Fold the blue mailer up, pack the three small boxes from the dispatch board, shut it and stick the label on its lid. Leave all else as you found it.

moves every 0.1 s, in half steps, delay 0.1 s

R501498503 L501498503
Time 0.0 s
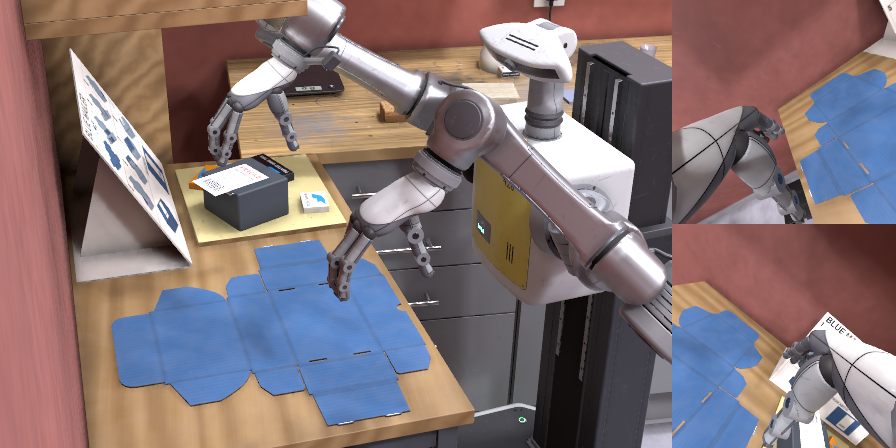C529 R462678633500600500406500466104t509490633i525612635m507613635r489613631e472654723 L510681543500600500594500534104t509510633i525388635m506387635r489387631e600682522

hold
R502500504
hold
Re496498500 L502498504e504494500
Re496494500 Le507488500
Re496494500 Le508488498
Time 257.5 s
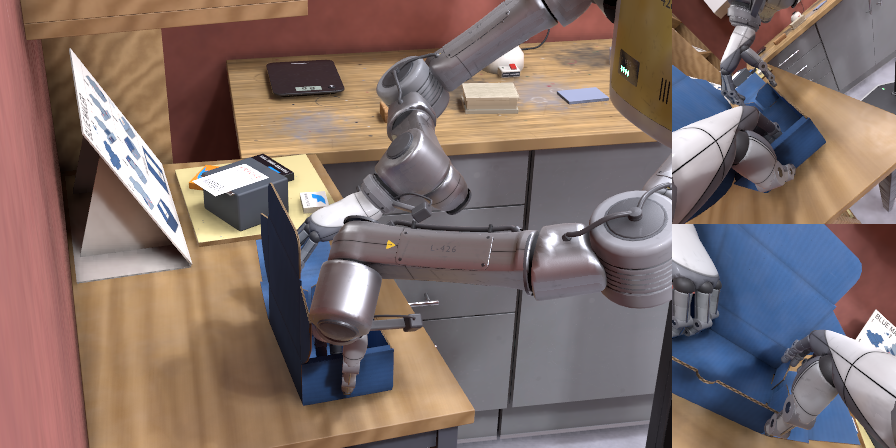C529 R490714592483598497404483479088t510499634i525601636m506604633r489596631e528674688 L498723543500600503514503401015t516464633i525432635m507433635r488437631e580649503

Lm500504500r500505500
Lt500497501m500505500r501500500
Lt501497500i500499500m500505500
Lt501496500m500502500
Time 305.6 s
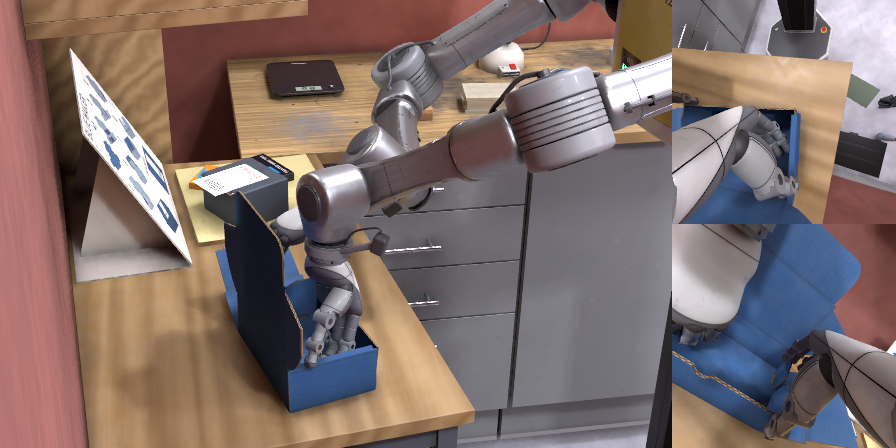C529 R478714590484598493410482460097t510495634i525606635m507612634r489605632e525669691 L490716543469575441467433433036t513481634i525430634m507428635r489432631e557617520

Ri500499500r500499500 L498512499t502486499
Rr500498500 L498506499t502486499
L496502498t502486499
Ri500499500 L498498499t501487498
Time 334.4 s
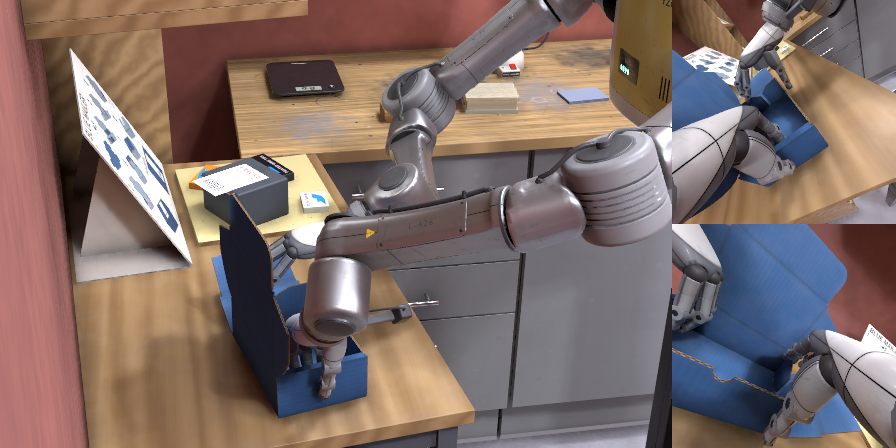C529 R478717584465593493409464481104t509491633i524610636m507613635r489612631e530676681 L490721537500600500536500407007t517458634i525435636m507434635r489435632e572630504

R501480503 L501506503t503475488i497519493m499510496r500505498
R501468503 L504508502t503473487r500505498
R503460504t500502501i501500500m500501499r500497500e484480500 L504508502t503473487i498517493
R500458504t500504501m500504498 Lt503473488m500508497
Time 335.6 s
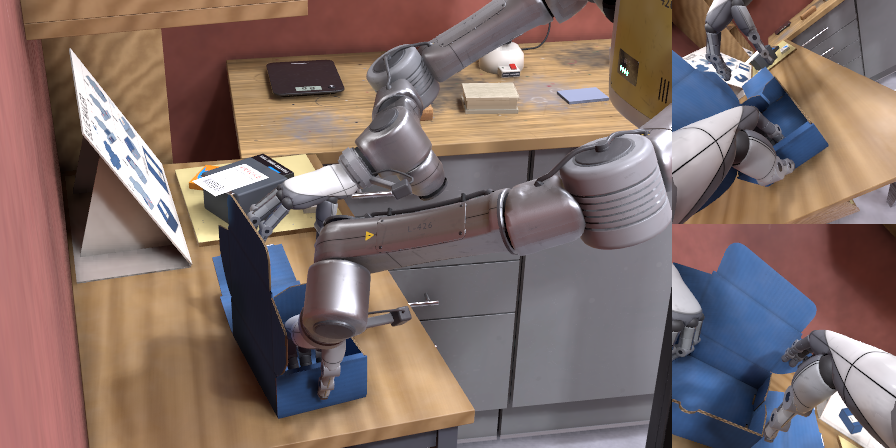C529 R476697587469595489411467468091t510496634i525603635m507604635r489604631e523666689 L489722537500600500536500407003t517457633i525437635m506437635r489437631e572631504

R492490519500462500500t499504501i500494500m500496500r500498500 Lt502473488
R490490518500460500500t500500499i500498500m500498500 Lt502473488
R491490516498460499500t500502499i500499500m500498500r500498500 Lt502473488
R491490516498462499500e488456552 Lt502473487
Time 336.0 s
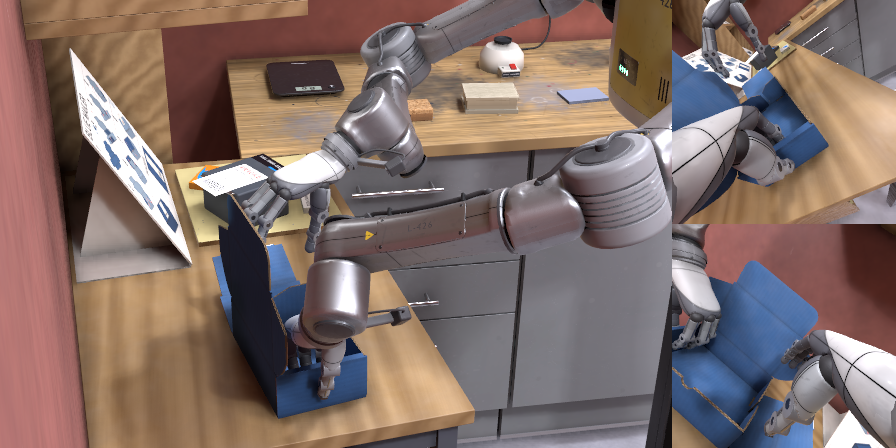C529 R474695590473595482424468444086t510499634i525600636m507601635r489602631e520660702 L489722537500600500536500407003t517457633i525437635m506437635r489437631e572631504

R490490518501462498500t501504500i500499500m500498500r500498500e486450547 Lt502473487
R490490518501462498500t500506501i500496500e487450541 Lt502473488
R491490516499460497500t500501500i500501500m500499500e486444534 Lt502474488
R491492516499460497500t500501500i500499500r500499500e485436528 Lt502474488
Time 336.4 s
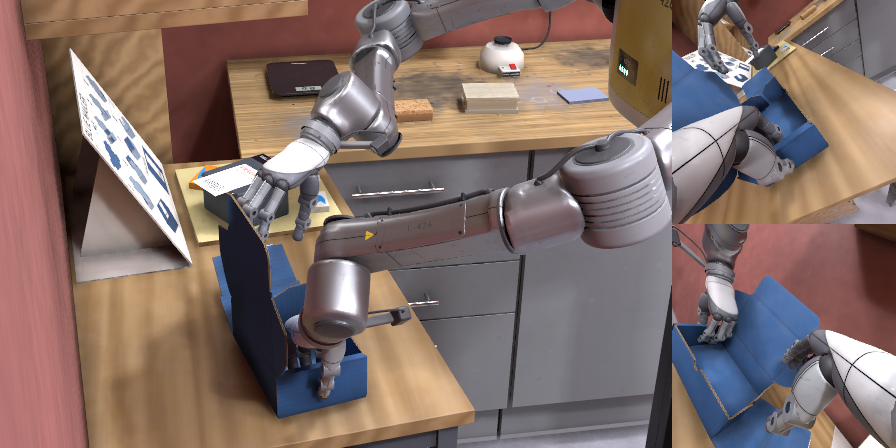C529 R472693593481595475446469422080t511503634i525599636m506599635r489600631e518649711 L489722537500600500536500407003t517457633i525437635m506437635r489437631e572631504

R491490516498462499500t500508500i500496500m500497500r500498500e481424519 Lt502474488
R491490516500462500500t500501500i500499500m500498500e477412508 Lt502474488
R491490516501462498500t500501500i500499500m500499500r500498500e474394493 Lt502474488
R492490514502460496500m500499500e472370471 Lt502474488
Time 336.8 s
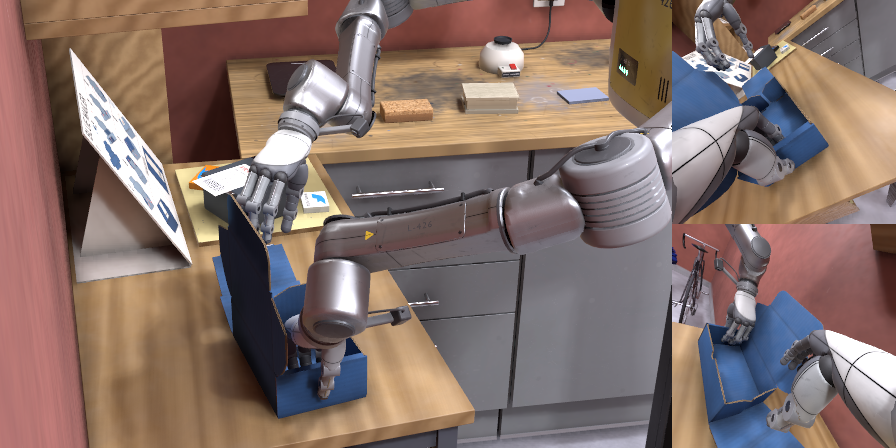C529 R471692596488595472467469411075t511505634i525597636m506597635r489598631e513631714 L489722537500600500536500407003t517457633i525437635m506437635r489437631e572631504

R493492512499462497500t500501500i500498500m500498500r500498500e473336436 Lt501474488r500503499e493510510
R489490512498470499500t500504500i500498500e480326403 Lt501474488
R485486515500476500500t500499500i500501500m500499500e492358393 Lt501474488
R487486516502474501500t500499500i500501500r500499500e500404400 Lt501474488
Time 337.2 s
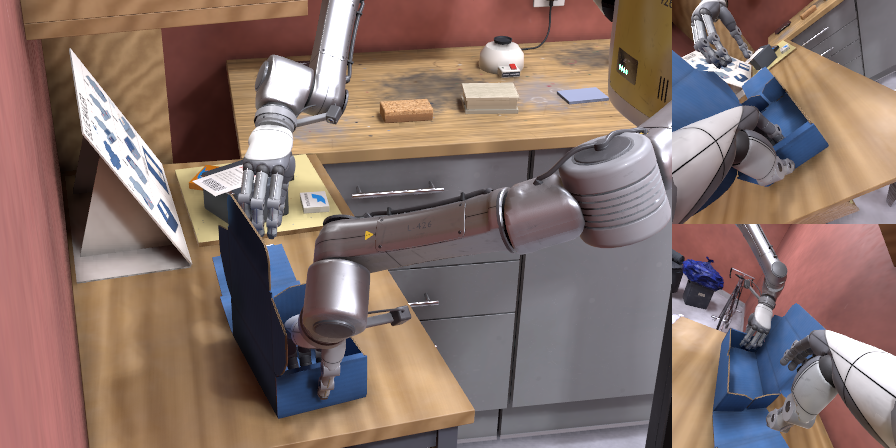C529 R469690598496595468489468406072t511507634i525595636m506596635r489596631e510600699 L489722537500600500536500407003t517457633i525437635m506437635r489437631e572631504

R490488515504468500500t500505500i500496500m500498500e499456418 Lt501474488
R491490516504462497500t500499500i500500499m500499500r500499500e498494437 Lt501474488
R494494515504460497500t500501500i500498500m500498500r500498500e495520454 Lt501474488
R495496513504468497500m500499500r500499500e494532469 Lt501474488
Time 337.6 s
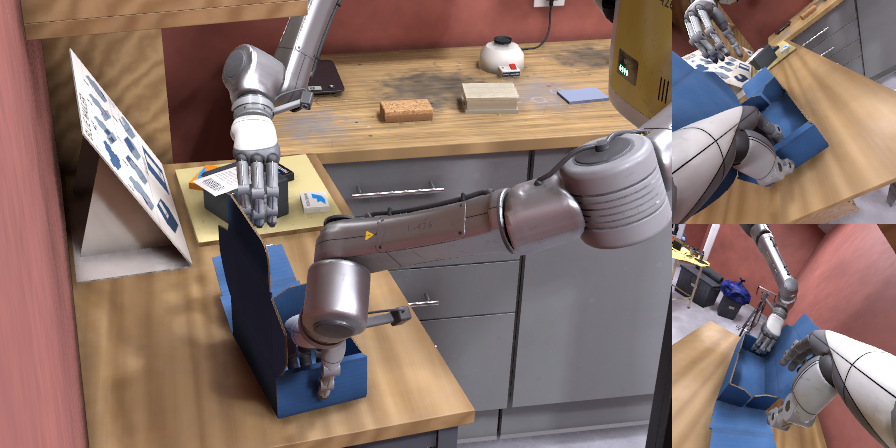C529 R467688601504595470514469406071t511507634i525595635m506594635r489595631e509595687 L489722537500600500536500407003t517457633i525437635m506437635r489437631e572631504

R498500508503482499500e496526482 Lt501474488
R501500503 Lt501474488
Lt501474488
Lt501474488
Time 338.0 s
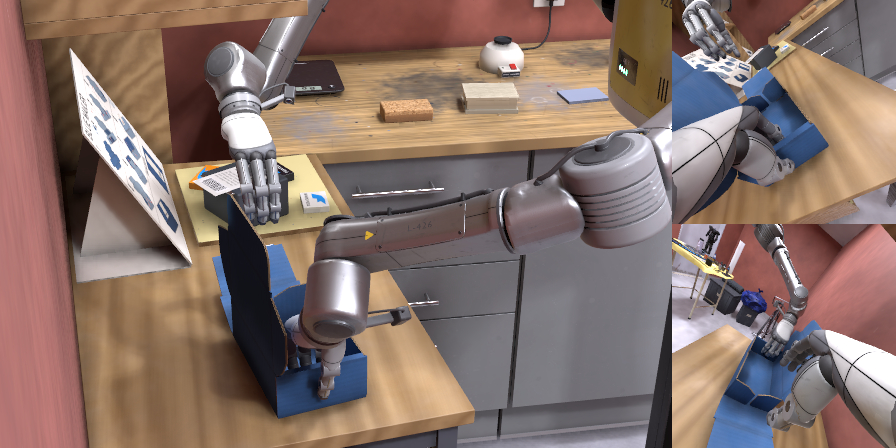C529 R467688602507596471522470407069t512508634i525593636m506594635r489594631e509597686 L489722537500600500536500407003t517457633i525437635m506437635r489437631e572631504

Lt501474488
Lt501474488
R503500499 Lt501474488
Lt501474488
Lt501474488
Lt501474488m500508496
Lt501474488
Lt501472487i497518492m499509496r500504499
R496506516498498499500 L504510500t501471486m499509496
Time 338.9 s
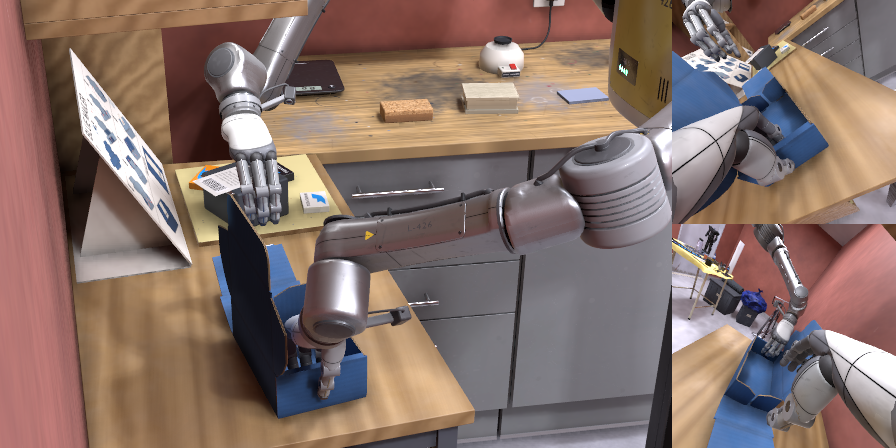C529 R467688602507596471522470407069t512508634i525593636m506594635r489594631e509597686 L489722537500600500536500407003t517457633i525438635m507437634r489437631e572631504

R488516535498496499500e495540518 L504512500t501470486
R476530553498494499500e495566531 Lt501471486i497519492
R468538567498490499500e496582532 L504512502t501471486
R464544578498490499500e498594524 Lt501471486e493510510
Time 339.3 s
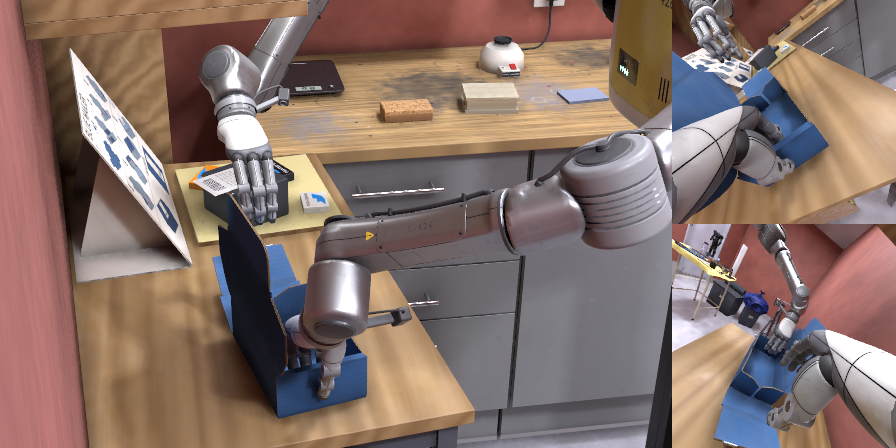C529 R463692610508595470525469408069t512508634i525593636m506594635r489594631e508608692 L489722537500600500536500407003t517457633i526438635m506437634r489437631e572631504

R463548585496490498500e499592506 Lt501470485i496518492
R463550580496488498500e507602488 Lt501470486
R465550572498488499500e511620467 Lt501470486
R475558555e520638451 Lt501471486
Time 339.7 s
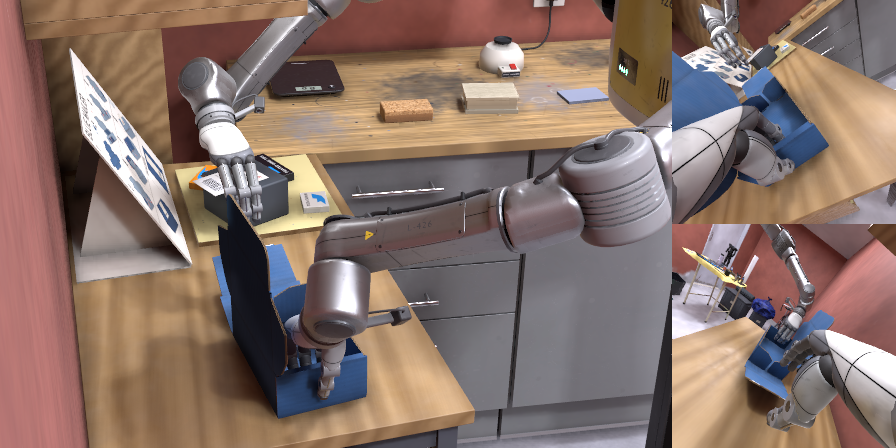C529 R454704630512594469533466412069t512508634i525593636m506594635r489594631e509629693 L489722537500600500536500407003t517457633i526438635m506437634r489437631e572631504

R493560526500496500500e534636441 Lt501471486
R509546505 Lt501470486
L504512500t501470485r500504499
Lt501470485
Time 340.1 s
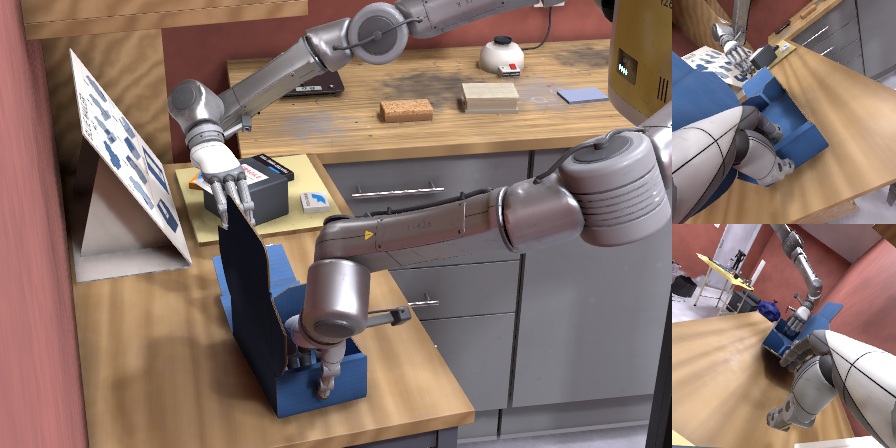C529 R452714634513594469535466413069t512508634i525593636m506594635r489594631e514647685 L489722537500600500536500407003t517457633i526438635m506437634r489437631e572631504

R507498499 Lt501471486
Lt501471486r500505498
Lt501471486
Lt501471486
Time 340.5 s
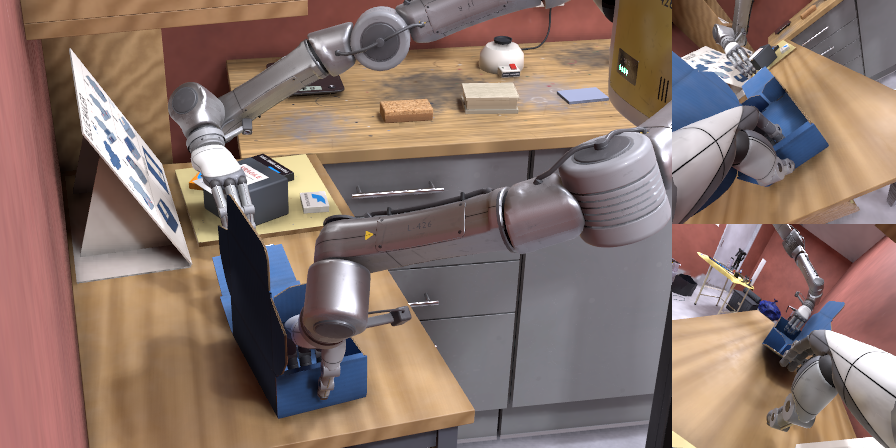C529 R452714634513594469535466412069t512508634i525593636m506594635r489594631e514648685 L489722537500600500536500407003t517457633i526438635m506437634r489438631e572631504

Lt501471486
R506494501e498486504 Lt501471486
R509476500e485442524 Lt501471486i496519492
R510450499e479414539 Lt501471486
R514420496e485408549 Lt501471486
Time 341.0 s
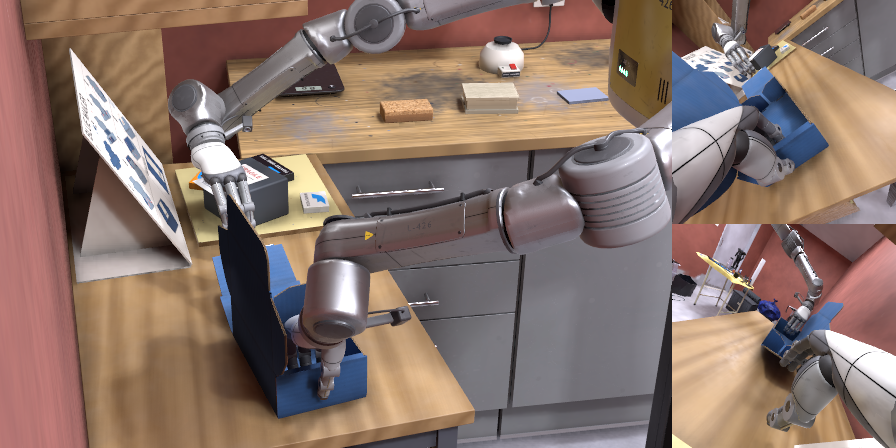C529 R453709633513594469535467412069t512508634i525593636m506594635r489594631e510636690 L489722537500600500536500407003t517457633i525438635m506437634r489438631e572631504

R517410498500502500500e494420561 Lt501471486
R524412502494514499500e502424585 Lt501470486
R535426507488526498500 Lt501471486
R543436512486532497500 Lt500471486
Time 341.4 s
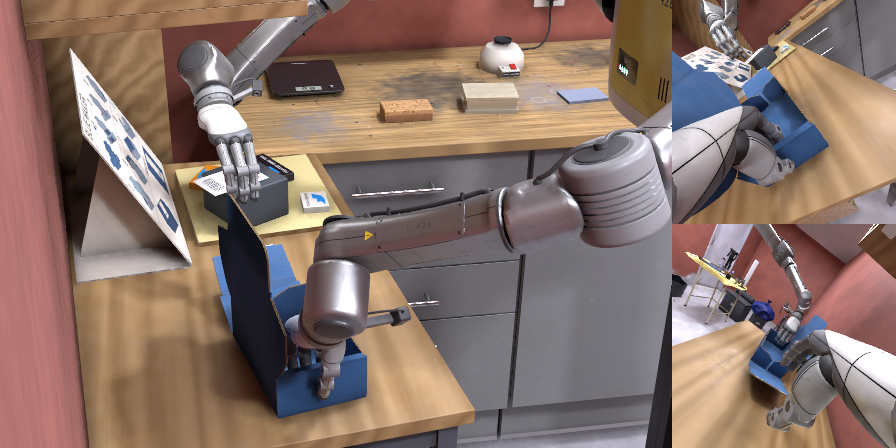C529 R457692633509593464526463411069t512508634i525593636m506594635r489594631e511616710 L489722537500600500536500407003t517457633i525438635m506437634r489438631e572631504

R547442514484534496500 Lt500471486
R543452512484530496500 Lt500471486
R535462510488524496500 Lt500471486
R522480505492514498500 Lt500471486
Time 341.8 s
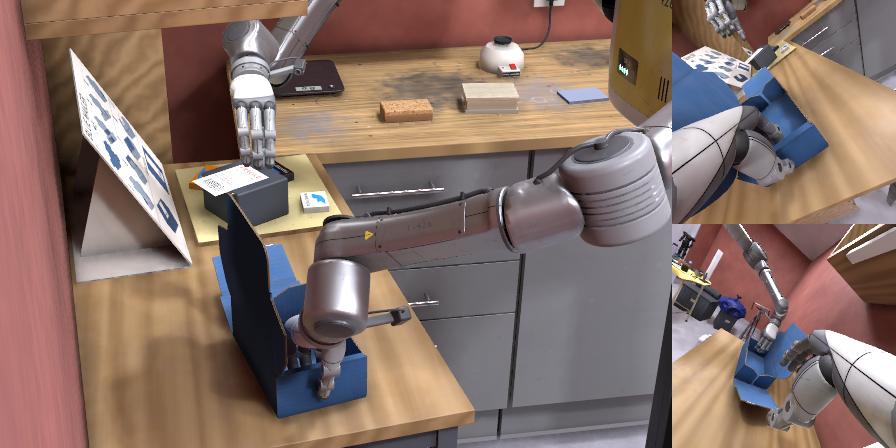C529 R466681636502589455505455411069t512508634i525593636m506594635r489594631e519608730 L489722537500600500536500407003t517457633i525438635m506437634r489438631e572631504

Lt500471486
Lt500471486
R501500498501500498500 Lt500471486
Lt500471486
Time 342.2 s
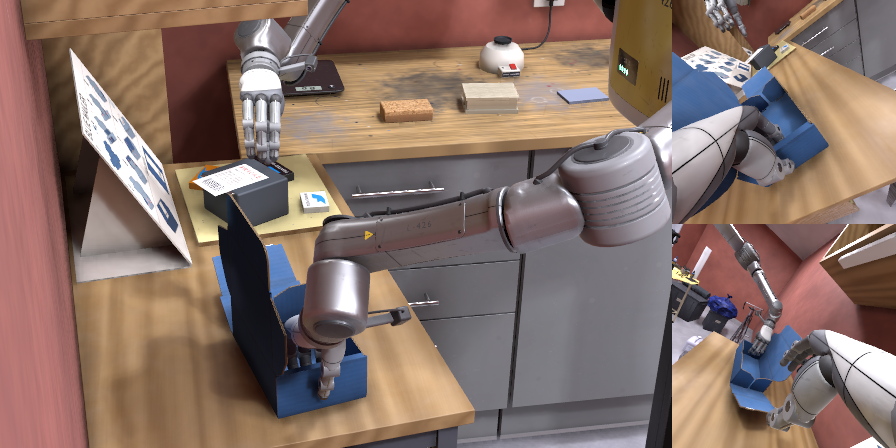C529 R467680636501588453503453412069t512508634i525593636m506594635r489594631e520608732 L489722537500600500536500407003t517457633i525438635m506438634r489438631e572631504

Lt500471486
Lt500471486
R496496495498502504500 Lt500471486
R484492484496506507500 Lt500471486
R468486471491514513500e495516493 Lt500471486
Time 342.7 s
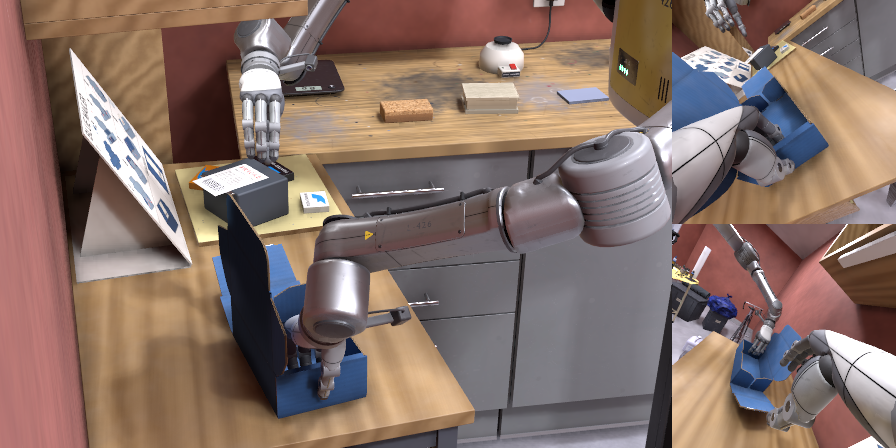C529 R466680635499588452503452412069t512508634i525593636m506594635r489594631e520609732 L489722537500600500536500407003t517457633i525438635m506438634r489438631e572631504

R452482463488522518500e495524493 Lt500471486
R440480460489528521500e495536493 Lt500471486
R433482464493534521500e497542494 Lt500471486
R432488474498538517500e498548495 Lt500471486
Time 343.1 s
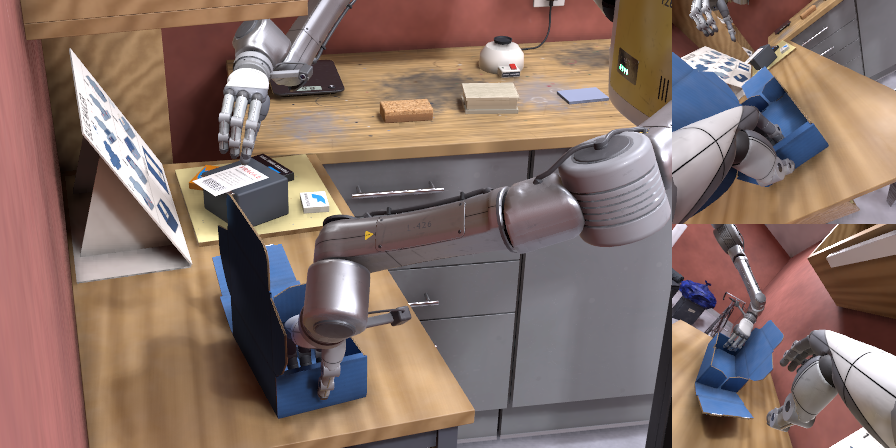C529 R451675627477582448493445417069t512508634i525593636m506594635r489594631e519615731 L489722537500600500536500407003t517457633i525438635m506438634r489438631e572631504

R442500489505540512500e504556502 Lt500471486
R463516501514534503500 Lt500471486
R493534508522524494500e508568502 Lt500471486
R518540512526512487500e512570504 Lt500471486
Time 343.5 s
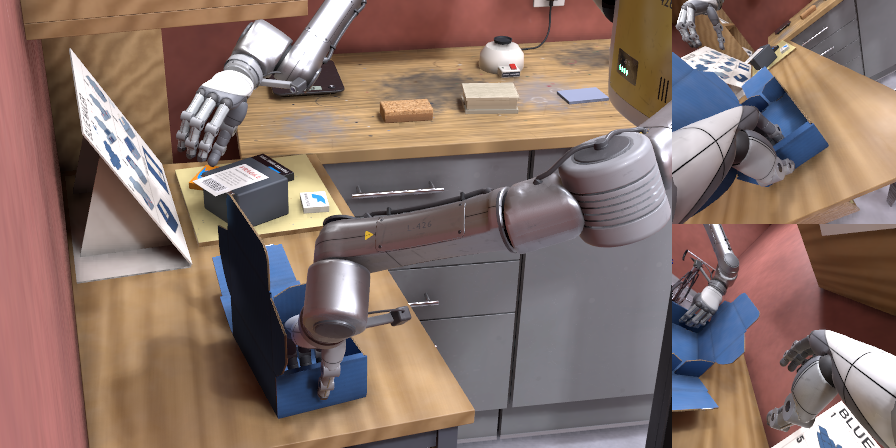C529 R442677626464584460476450417069t512508634i525593636m506594635r489594631e520626732 L489722537500600500536500407003t517457633i525438635m506438634r489438631e572631504

R552542512528494479500e515564506 Lt499471486
R580534507525478475500e514558503 Lt499471487
R596522507520468476500e514550503 Lt499471486
R604510506514460478500e516546504 Lt499471486
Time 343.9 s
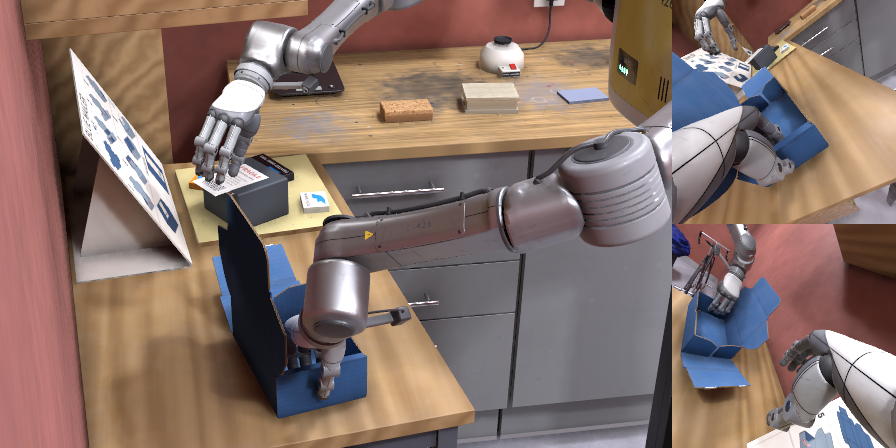C529 R455686629480595474476470408069t512508634i525593636m506594635r489595631e524639735 L489722537500600500536500407003t517457633i525438635m506438634r489438631e572631504

R599496506508456481500e513540500 Lt499471486
R589488507501458485500e512534499 Lt499471486
R570486509499464490500e509526500 Lt499471486
R551488507498472492500e505520496 Lt499471486
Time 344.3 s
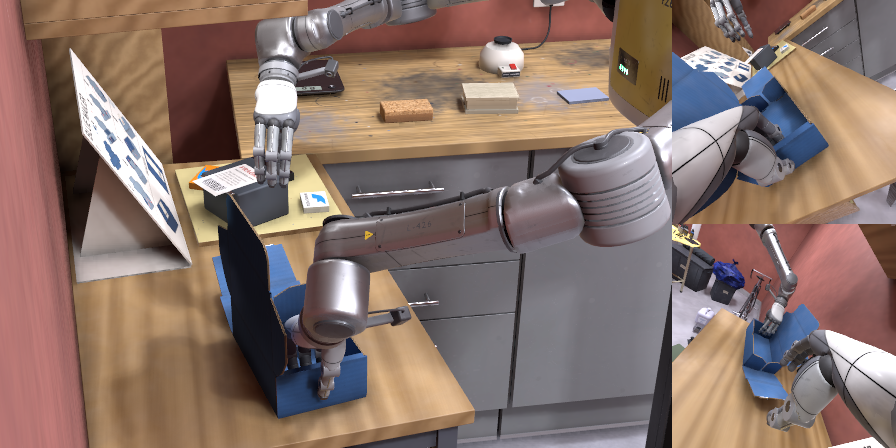C529 R476685632498597475502475403069t512508634i525593636m506594635r489595631e528646737 L489722537500600500536500407003t517457633i525438635m506438634r489438631e572631504

R529492502498484495500 Lt499471486
R510496499 Lt499471486
R503500499501498498500 Lt499471486
Lt499471486
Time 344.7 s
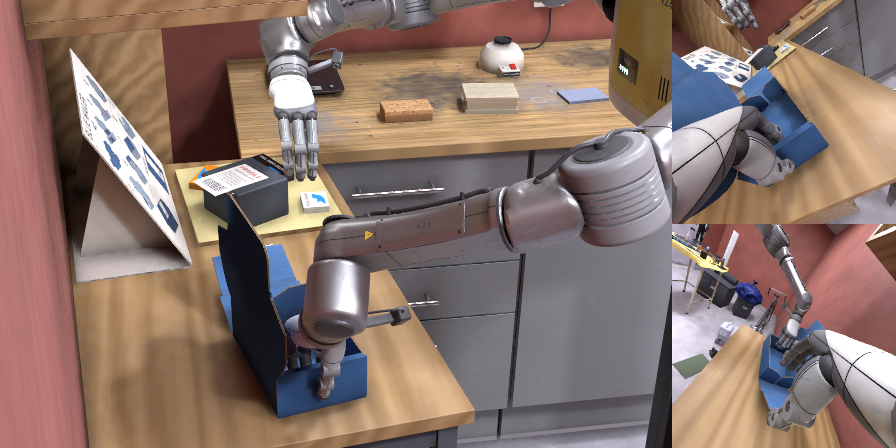C529 R481684632503597474512474404069t512508634i525593636m506594635r489595631e529647737 L489722537500600500536500407003t517457633i525438635m506438634r489438631e572631504

Lt499471486
Lt499471486
Lt499471486
R502498496 Lt499471486
Lt499471486
Lt499471486
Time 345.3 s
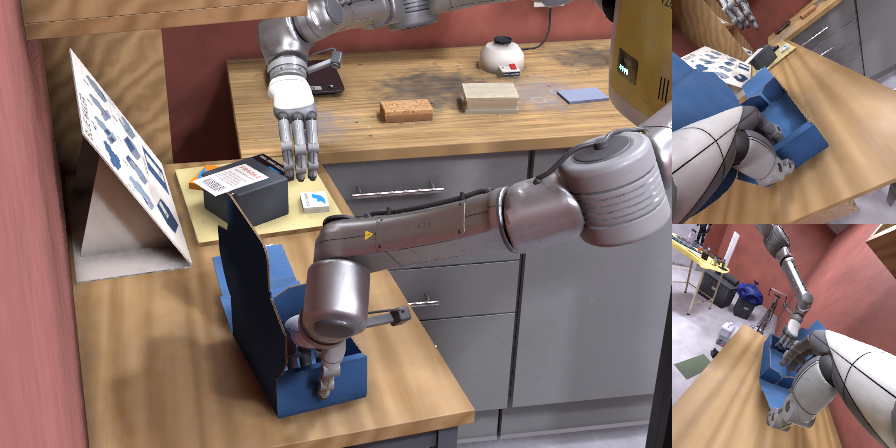C529 R481684632503597474512474404069t512508634i525593636m506594635r489595631e528647736 L489722537500600500536500407003t517457633i525438635m506438634r489438631e572631504

Lt499471486
Lt499471486
Lt498471486
L506512501t498471486
L509512500t498471486 B502500500
L514512503t498471486 B505500500
L519512503t498471486 B507500500
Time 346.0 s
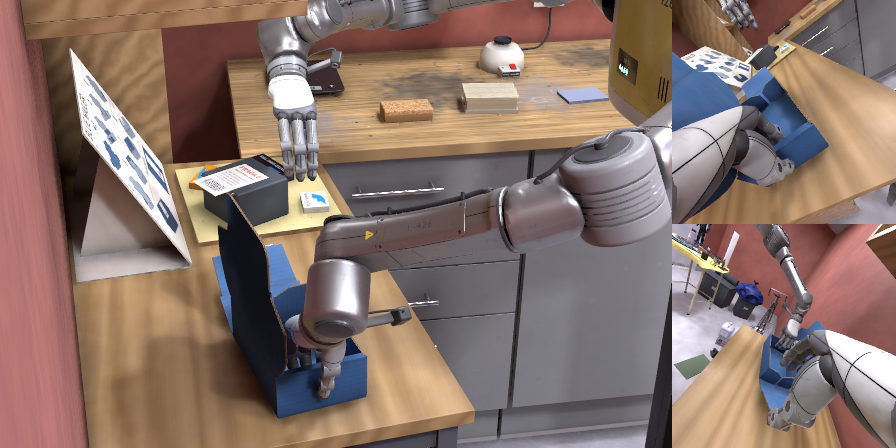C529 R480684632503597474512474404069t512508634i525593636m506594635r489595631e527647736 L489722537500600500536500407003t517457633i525438635m506438634r488438631e572631504

R499500497 L522512505t498471486 B509500500
L526512507t498471487 B511500500
L528512506t498471487e508494493 B512500500
L530512507t498471487 B514500500
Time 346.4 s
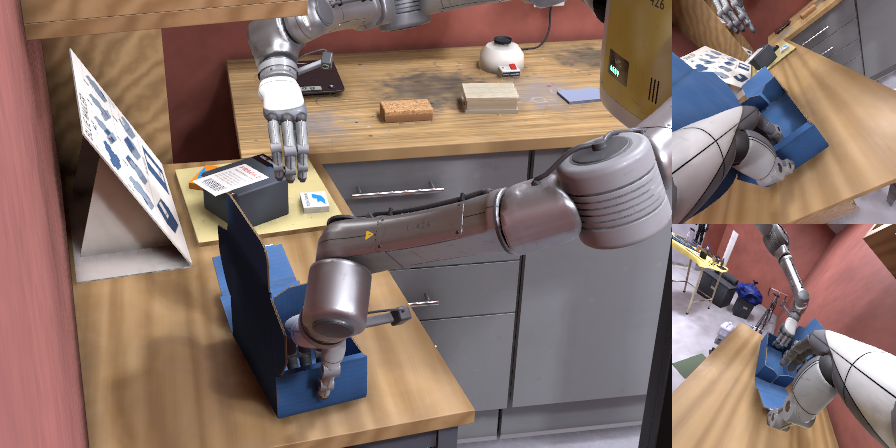C529 R476684630503597474512474404069t512508634i525593636m506594635r489595631e523647735 L489722537500600500536500407003t517458633i525438635m506438634r488438631e570628499

L534512509t498471486 B515500500
L534512509t498471486m500508497 B515500500
L534512509t498471486 B515500500
L535512507t498471487 B516500500
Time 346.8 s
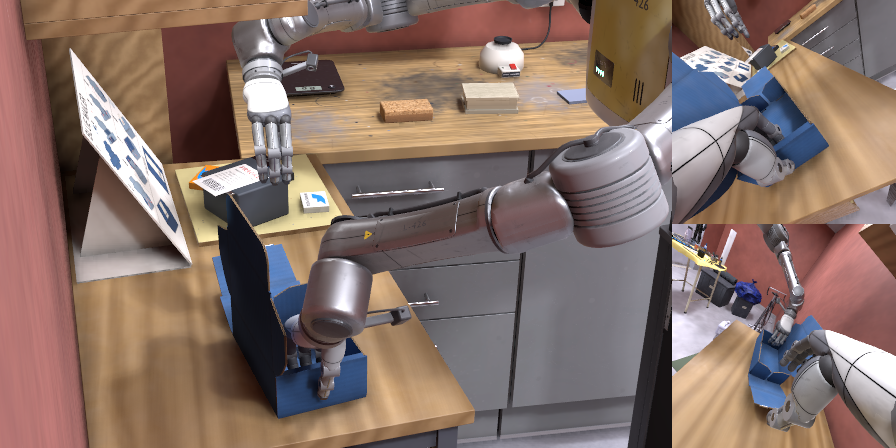C529 R469684628503597474512474404069t512508634i525593636m506594635r489595631e517647733 L489722537499600500536500407003t517458633i525438635m507438634r488438631e567625494

L534512509t498471487 B515500500
L532512508t498471486 B514500500
L530512507t498471487 B513501500
L527512505t498471486e501500498 B512501500
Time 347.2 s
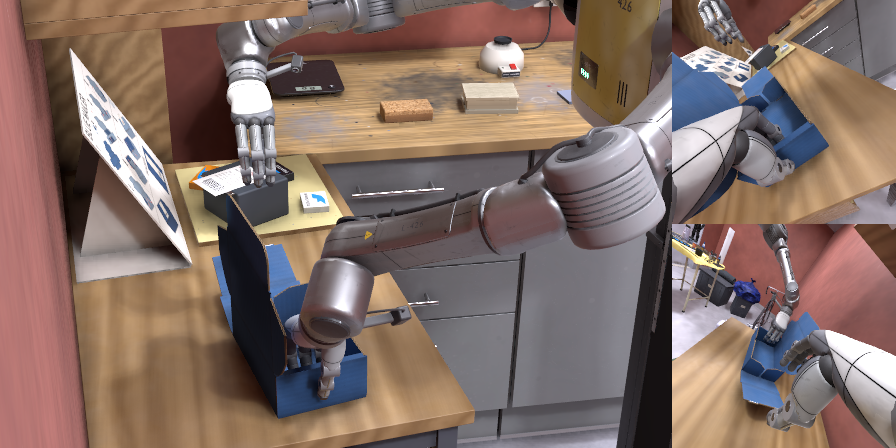C529 R463684627503597474512474404069t512508634i525593636m506594635r489595631e511647731 L489722537500600500536500407003t517458633i525438635m507438634r489438631e565623490

L523512503t498471486 B510500500
L519512503t498471486 B508500500
L514512503t498471487 B506500500
L511512501t498471487 B504500500
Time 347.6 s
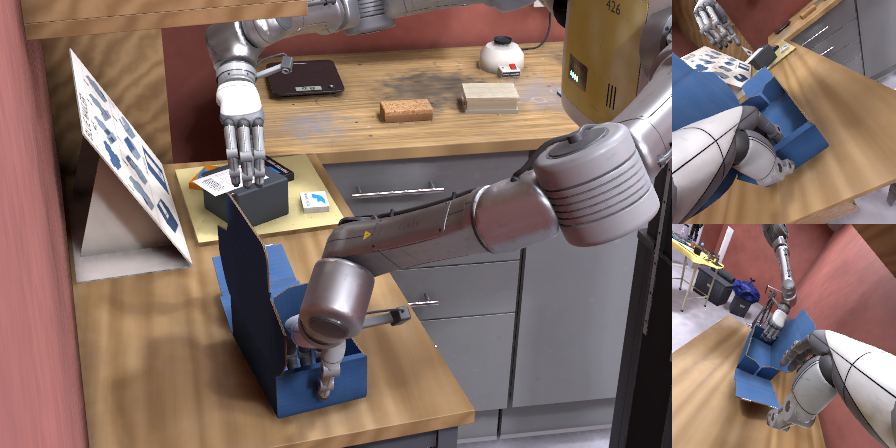C529 R460684626503597474512474404069t512508634i525593636m506594635r489595631e507647730 L489722537500600500536500407003t517458633i525438635m507438634r489438631e562621488

Lt498471487
Lt498471486
Lt498471486
Lt498471486
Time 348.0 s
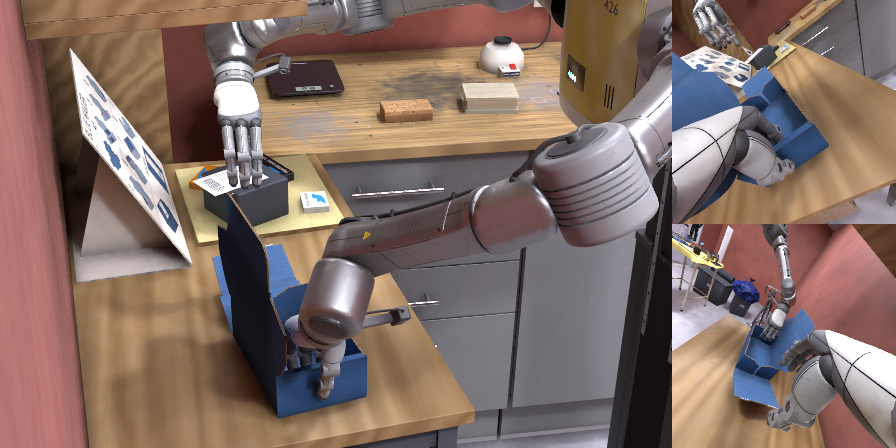C529 R460684626503597474512474404069t512508634i525593636m506594635r489595631e507647730 L489722537500600500536500407003t517458633i525438635m507438634r489438631e562621487

Lt498471486
Lt498471487
Lt498471487
Lt498471487
Lt498471486
Lt498471486
R500504500500498500500 L501500498500500500500t498471486
R493520508498492499500 Lt497471487
R487538516496486500500 Lt497471487m499508496
R480556524494480499500 L504500502t497471487
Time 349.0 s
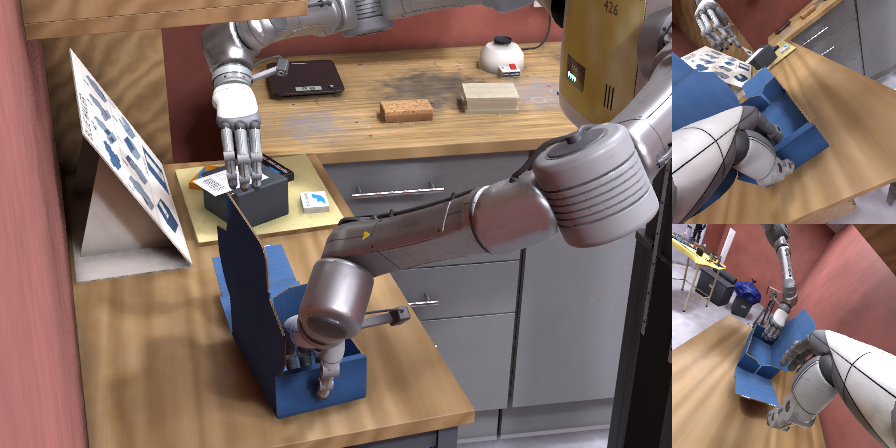C529 R458689627505596473517472405069t512508634i525593636m506594635r489595631e507649728 L489722537500600500536500407003t517458633i525438635m507438634r489438631e562621487

R475570530492476498500 Lt497471486
R473580529492474498500 Lt497471486
R476582523494478499500 Lt497471486
R487576511496486498500 Lt497471486
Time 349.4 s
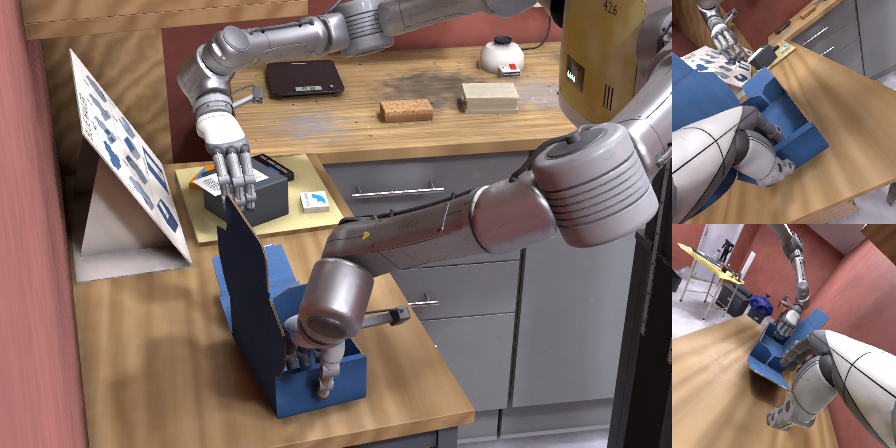C529 R452705633512594468533466412069t512508634i525593636m506594635r489595631e506658719 L489722537500600500536500407003t517458633i525438635m507438634r489438631e562621487

R498568504 Lt497471486
R503558499 Lt497471486
R506548494e499514477 Lt497471486
R510528482 Lt497471486
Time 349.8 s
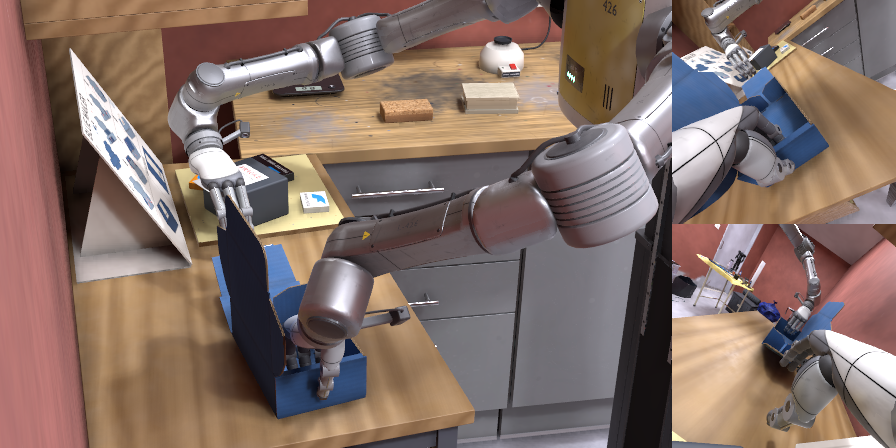C529 R452718633513594468535465413069t512508634i525593636m506594635r489595631e506663713 L489722537500600500536500407003t517458633i525438635m506438634r489438631e562621487

R514508469 Lt497471486
R517498464 Lt497471486
R517494464i500499500m500499500r500498500 Lt497471486
R518484462t500502500 Lt497471486
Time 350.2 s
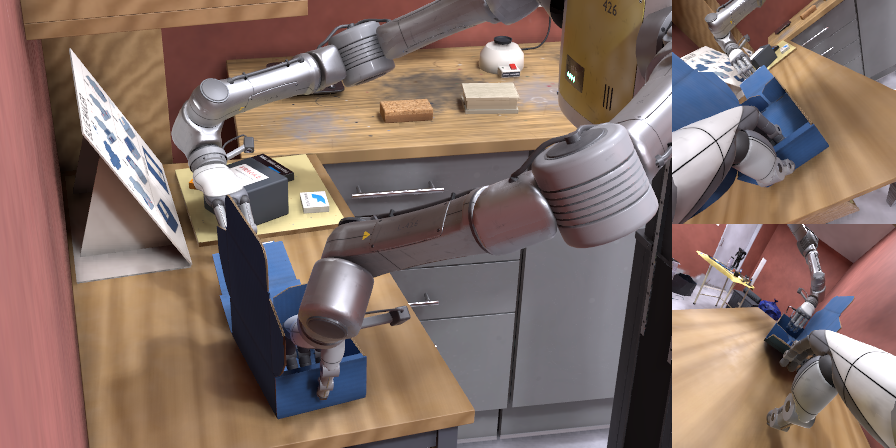C529 R455720625513594468535466413069t512508634i525593636m506593635r489594631e506664711 L489722537500600500536500407003t517458633i525438635m506438634r489438631e562621487

R520472459497500501500t500510500i500494500m500497500r500497500 Lt497471486
R520464459494500499500t501522498i499488499m500494499 Lt497471486
R520462459495500497500t501522497i499487499m500492499r500497500 Lt497471486
R519464456495500497500t499494500i500503500m500499500 Lt497471486
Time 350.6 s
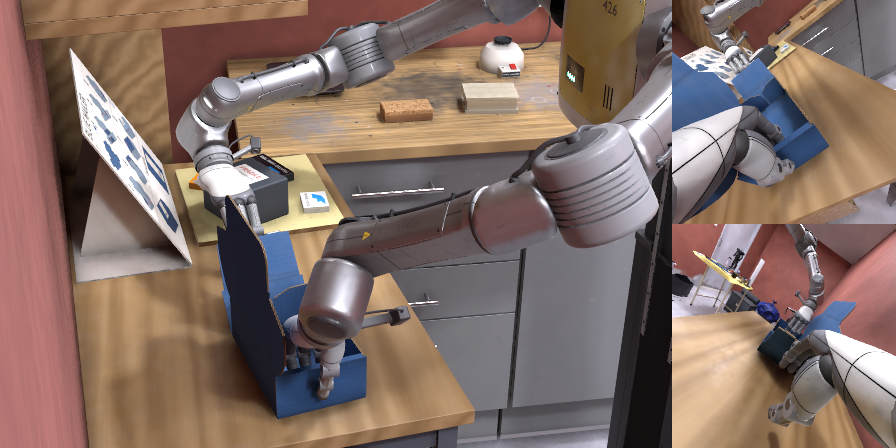C529 R458714618514593466535464414046t514523634i524584635m506588635r489591631e505664710 L489722537500600500536500407003t517458633i525438635m506438634r489438631e562621487

R520468450494500499500t498488501i501505501m500500501r500496500e491496479 Lt497471486
R524472447494500499500t498488501i501505500m500502501r500498500e490498476 Lt497471486
R525480445495500497500t500498500i500499500m500499500r500497500e493504471 Lt497471487
R526488444495500497500m500498500e496510466 Lt497471487
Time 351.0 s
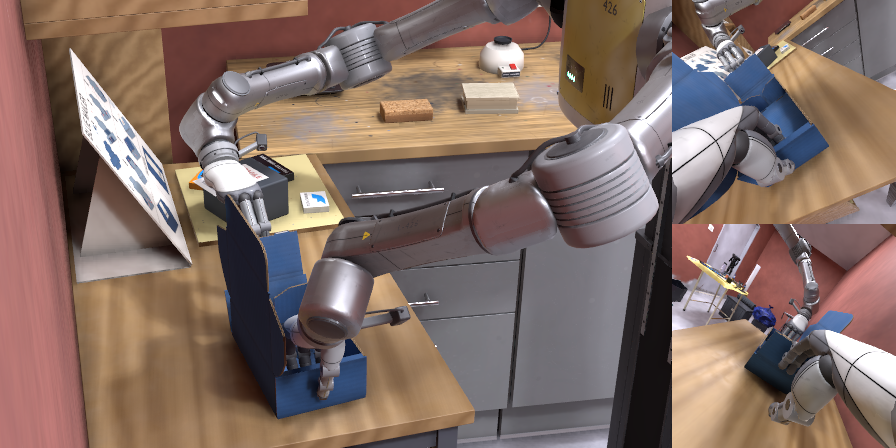C529 R462708606515592463534460415055t513515634i525586635m506587636r489588631e504664706 L489722537500600500536500407003t517458633i525438635m506438634r489438631e562621487

R524494443494500499500t500502500i500498500m500498500e497512464 Lt497471486
R524502447494500499500t500504500r500498500 Lt497471486
R521508452t501510499i500495500m500498500r500497500 Lt497471486
R521514457496500500500t501518497i499490499m500496499 Lt497471486
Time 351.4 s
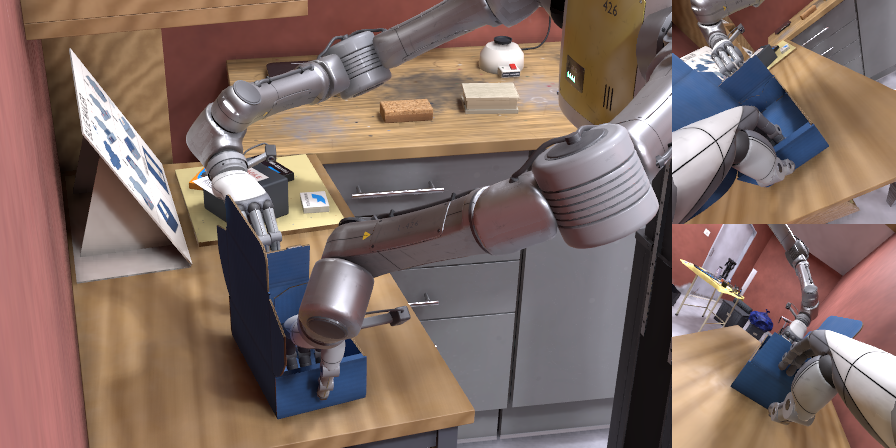C529 R467708594517590460534456416049t513518634i525584635m506584635r489585631e504667699 L489722537500600500536500407003t517458633i525438635m506438634r489438631e562621487

R518516462494500499500t501517497i500492499m500495499r500497500 Lt497471486
R515522467t499494501i501505501m500501501 Lt497471486r501504498
R513524473t498490502i501508502m500501501r500496500 Lt496471486
R508520481509502505500i501509502m500500501 Lt496471486
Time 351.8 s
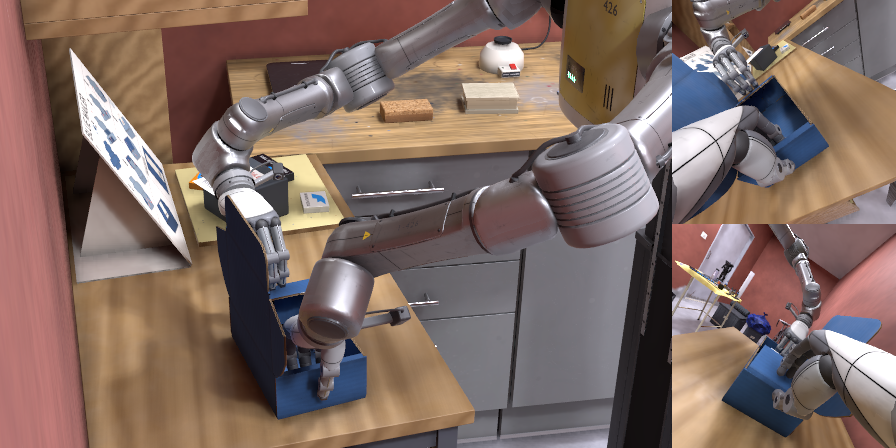C529 R470711586518589457533454418034t515528633i525577635m506580635r489582631e505671694 L489722537500600500536500407003t517458633i525438635m506438634r489438631e562621487

R501514489519502508500t500500501i500499501r500499500 Lt496471487
R498508495524500511500t500501500i500498500m500501500r500497500 Lt496471487r500503499
R500510496524500511500t500507499i499495499m500499500r500495500 Lt496471487
R499512497526500512500t500507499 Lt496471486
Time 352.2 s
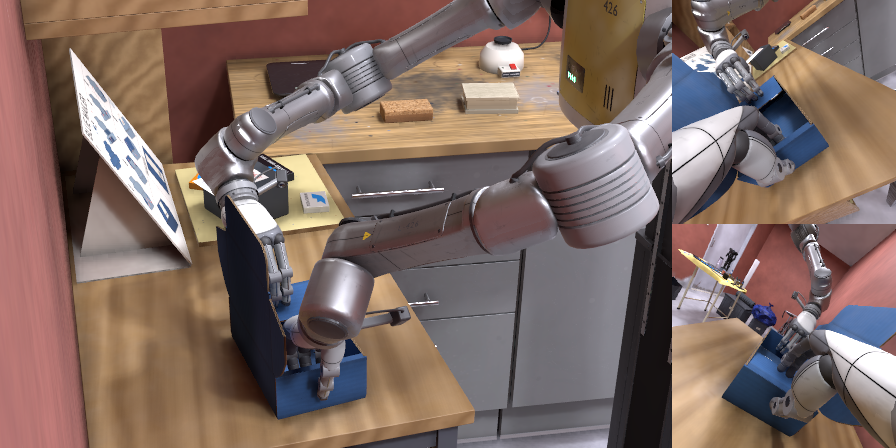C529 R470715584512595471535469412038t514525634i525579636m506580635r489577631e502667691 L489722537500600500536500407003t517458633i525438635m506438634r489438631e562621487

R500516500526500512500t500506499i500496499m500497500r500497500e481472476 Lt496471486
R500514500522500510500t500504499i500496499m500497499r500498500e483474477 Lt496471486
R502510501519500508500t499503500 Lt496471487r500504499
R501508503517500507500t499503500i500497500r500498500 Lt496471487
